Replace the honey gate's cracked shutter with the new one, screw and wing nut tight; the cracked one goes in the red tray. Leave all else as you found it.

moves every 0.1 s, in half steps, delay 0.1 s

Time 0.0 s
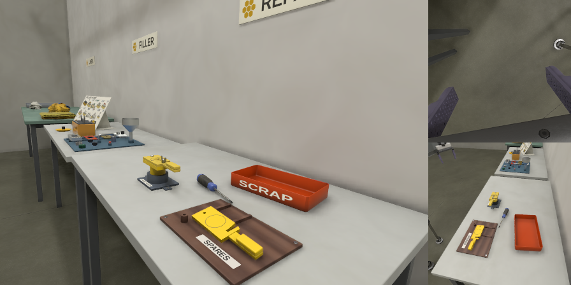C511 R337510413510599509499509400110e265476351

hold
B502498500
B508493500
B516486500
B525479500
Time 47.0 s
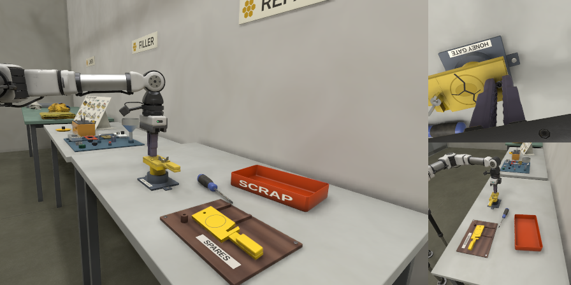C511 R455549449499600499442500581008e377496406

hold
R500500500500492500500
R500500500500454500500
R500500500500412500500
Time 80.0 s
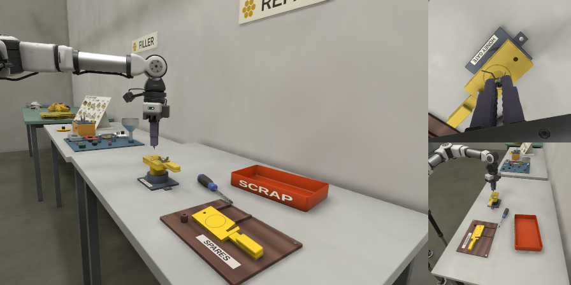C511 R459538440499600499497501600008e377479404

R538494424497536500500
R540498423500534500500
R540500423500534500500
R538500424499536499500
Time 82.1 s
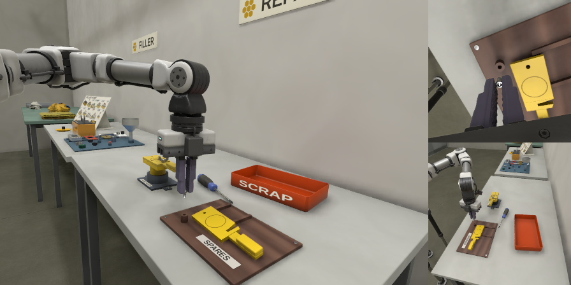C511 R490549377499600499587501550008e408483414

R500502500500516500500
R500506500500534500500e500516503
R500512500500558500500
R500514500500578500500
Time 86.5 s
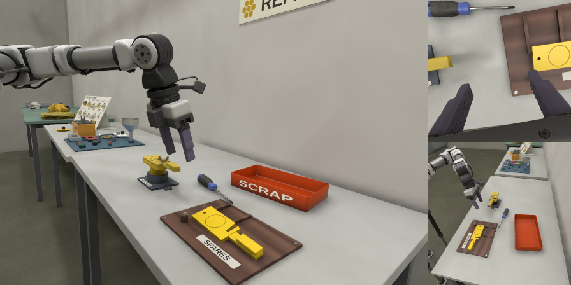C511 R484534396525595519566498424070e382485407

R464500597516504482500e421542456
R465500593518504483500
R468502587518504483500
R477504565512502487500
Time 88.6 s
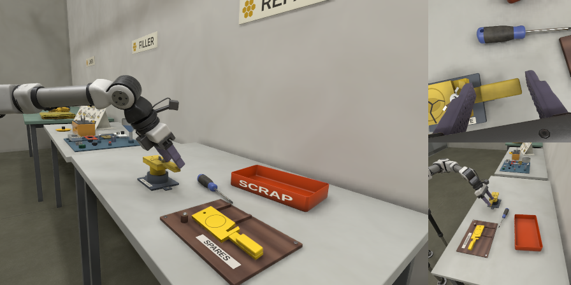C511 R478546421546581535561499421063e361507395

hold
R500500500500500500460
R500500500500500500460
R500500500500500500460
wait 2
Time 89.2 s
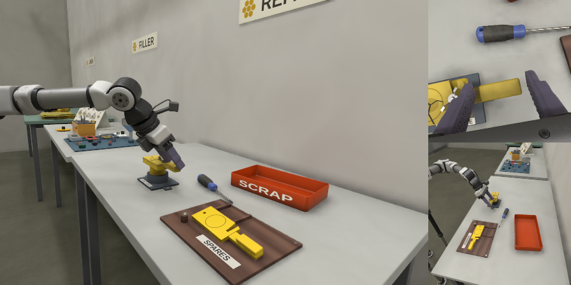C511 R478547421546581535561499421056e361507395

R501500499500500500460
R501500499500500500490
R501500499500500500490
R501500499499500499490
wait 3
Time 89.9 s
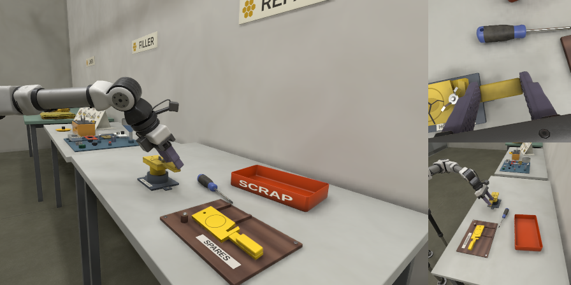C511 R478547422546581535562499421049e361507395

hold
R490500491
R481500483
R475500477
R472500480
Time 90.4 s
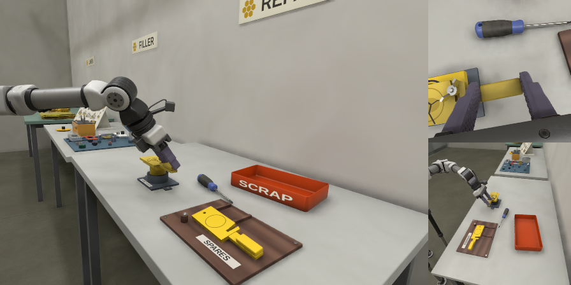C511 R476547419547581535561499421049e359508393

R472500480
R475496480499500501500
R478482483
R488462487
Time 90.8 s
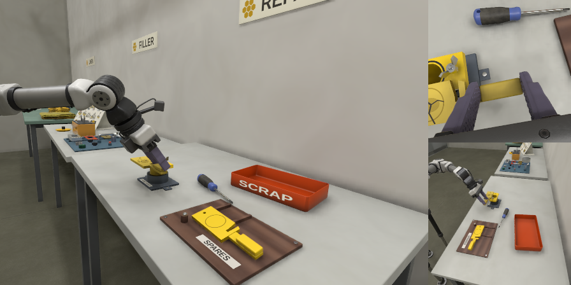C511 R470546415546581535562499421049e353508387

R512442495
R541436502
R574458507501498499500
R595486510501496499500
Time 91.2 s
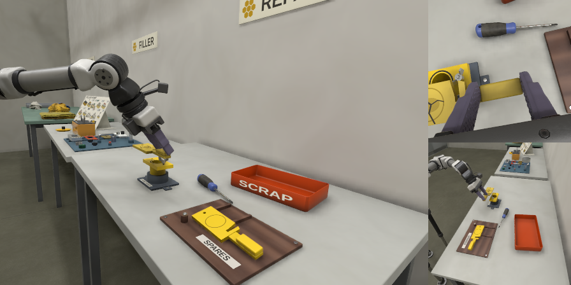C511 R475534414546582535562499421049e356501391

R604498510503494500500
R604500510
R604498510501496499500
R604498510501494499500
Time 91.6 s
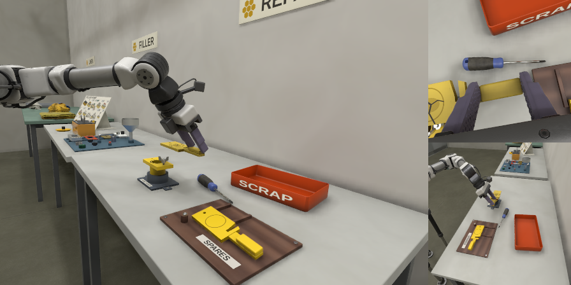C511 R497534416545581537564499423049e379496407

R604500510
R604500510501496499500
R604498510501496499500
R604500510503496500500
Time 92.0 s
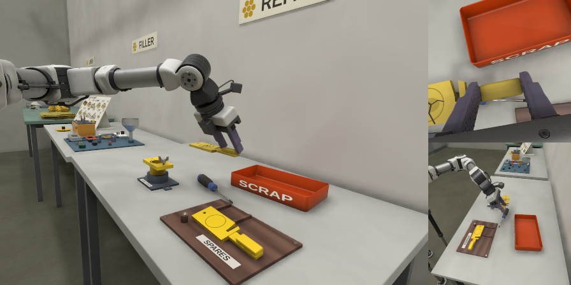C511 R520534418544581539567499426049e403494414

R603504511501496501500
R601508510500496500500
R598520510501496499500
R595534510501496499500
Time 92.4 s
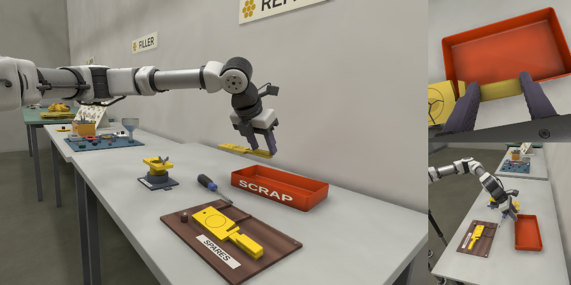C511 R543535420542581540569500428049e427493415

R586546509501496499500
R576548509501496499500
R556540507
R537528506503498500500
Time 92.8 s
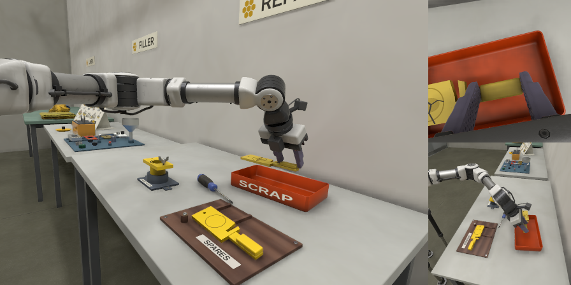C511 R561545421541581542572500430049e446498411

R517516505
R504506501500500500500
hold
hold
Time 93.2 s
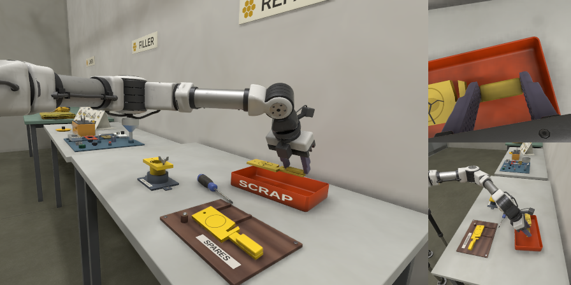C511 R564547422541581543572500431049e451500409

R499516501
R499536501
R500552500
R500558500
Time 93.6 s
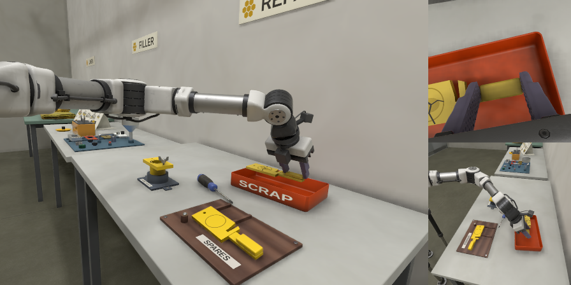C511 R564553422541581542572500431049e451502409

R500550500
R500534500
R500524500
R500518500
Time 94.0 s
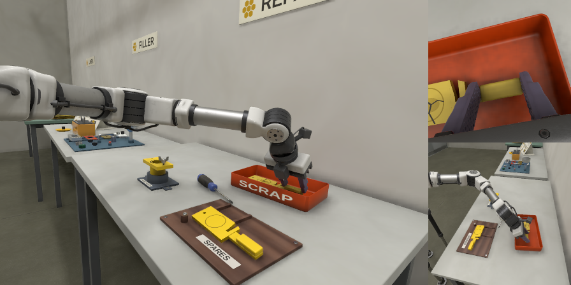C511 R564562422541581542572500430049e451507409

R500510500
hold
hold
R499504501500500500514
hold
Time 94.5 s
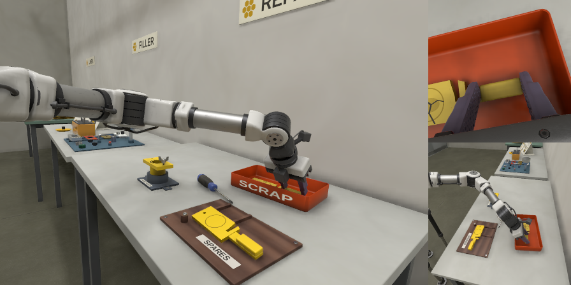C511 R564564422541581542572500431049e451508409

hold
R500504500
hold
hold
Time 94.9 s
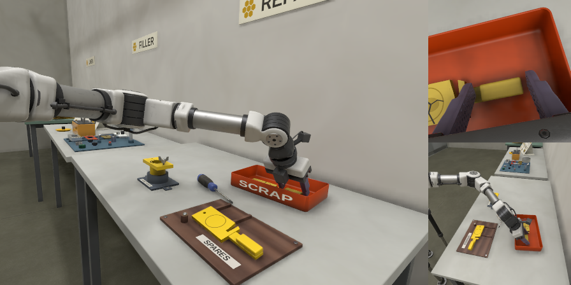C511 R564564422541581542572500431063e450508409

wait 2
R500482500
R500464500
R499448499
R495440493497500503539
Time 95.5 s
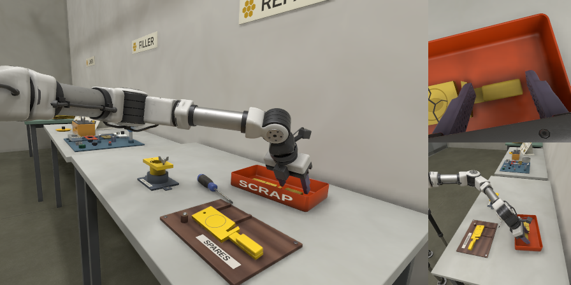C511 R564561422541581542572500431063e450507409

R485430481496502507500
R473424465493504510500
R457436446489506512500
R447456431488506513500
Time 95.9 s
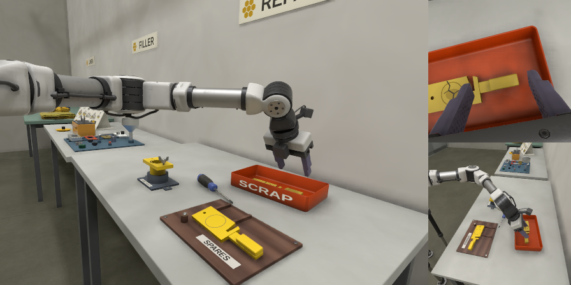C511 R562548419539583540571501430067e449498410

R438478423489506515500
R435494417489506515500
R433500416488506513500
R433504416488506513500
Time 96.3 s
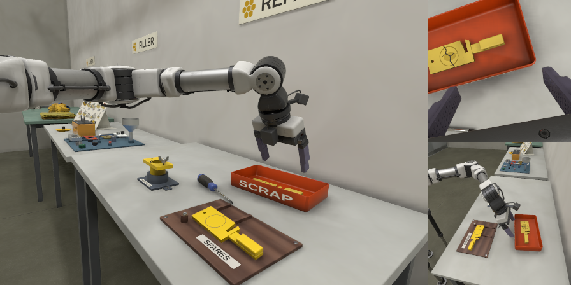C511 R548539402531590531567502426102e444494412

R433504416488506513500
R434504414489506512500
R432504415489506512500
R433506416487506512500
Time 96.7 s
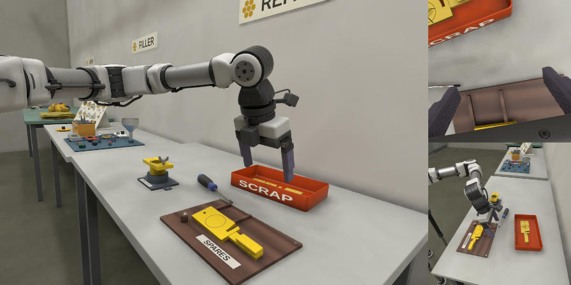C511 R533539384524594523563502423102e439493413

R436506419487506512500
R441508425489504512500
R456508442492504509500
R471506461493502505500
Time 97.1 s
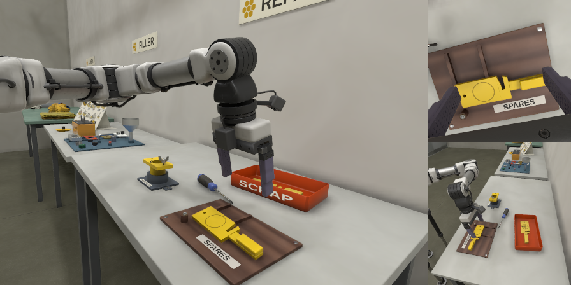C511 R519540366517597514560501420102e438494413

R485504481
R495502493499500501500
hold
hold
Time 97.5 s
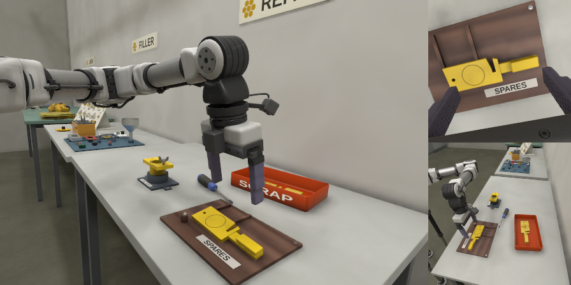C511 R515541361515598511559500419102e438494413

hold
R503508497503500497464
R507514493508500491500
R515524486513500485500
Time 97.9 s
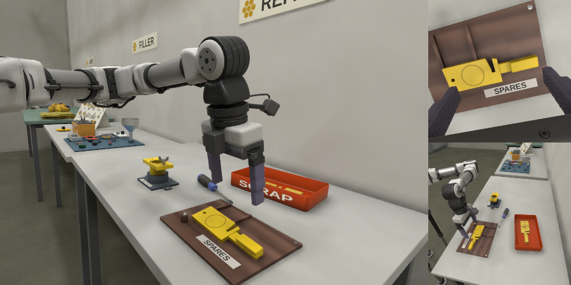C511 R515542361516598512559500419102e438494413

R519532482517500481500
R522538479520498478500
R522538479519498476500
R519538479517500478500
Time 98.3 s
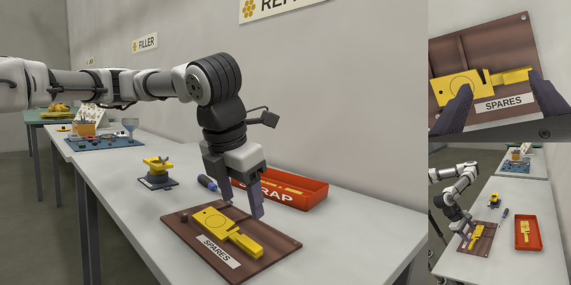C511 R519548357529593524560502420066e443495412

R516540482515500481500
R511538488511500488500
R505534494505500494500
R501528499
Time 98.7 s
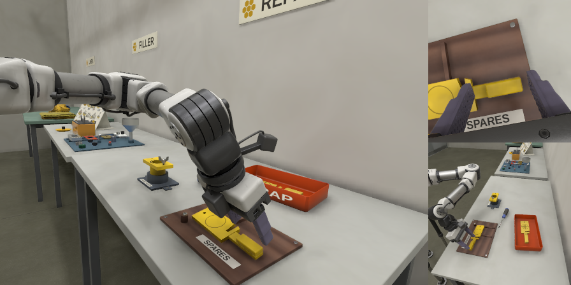C511 R522557353540585534560503420066e450498410

R500524500
R500514500
hold
hold
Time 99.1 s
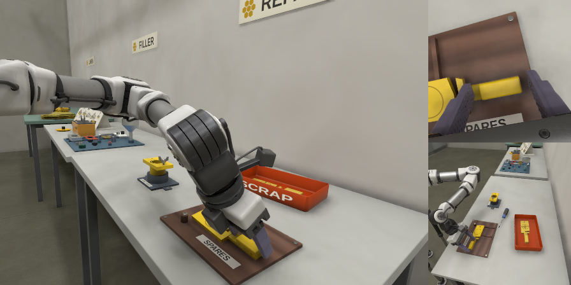C511 R523562353541584534560503420066e451501409

R499500501500500500460
R500502500500500500460
R500500500500500500460
R500500500500500500460
R500500500500500500460
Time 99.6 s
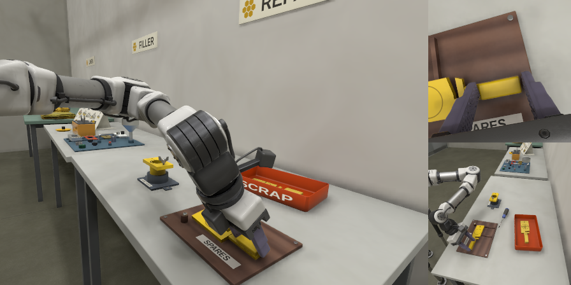C511 R522562353541584534560503420050e451501409

R500500500500500500490
R500500500500500500490
R500500500500500500490
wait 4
R500482500
R499460501
R493442505499500501500
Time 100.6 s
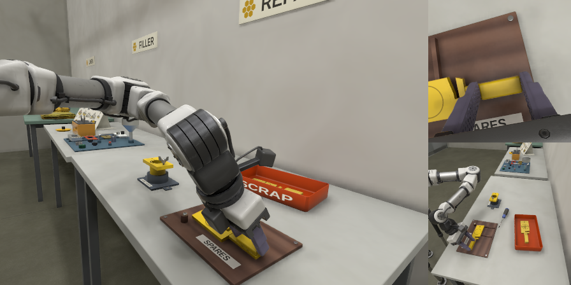C511 R523561353542584534560502420049e450500410

R487428512
R477418525497500503500
R465414539496500504500
R449432554495498506500
